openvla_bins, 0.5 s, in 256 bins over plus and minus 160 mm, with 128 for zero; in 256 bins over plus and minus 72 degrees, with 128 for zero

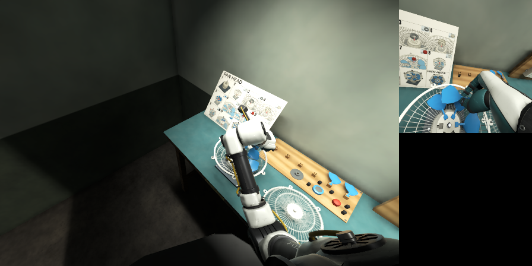R 240 48 698, -9 44 89, 96 -21 20, 0, tips 15 39 124, 16 53 126, 7 43 65, -10 41 58, -21 39 54. Base. Head -15 46. Camera 708, 0 -69 -72

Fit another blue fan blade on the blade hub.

74 132 150 124 104 105 0 128 128 128 128 128 128 128 128 128 128 128 128 128 128 128 128 128 128 128 128
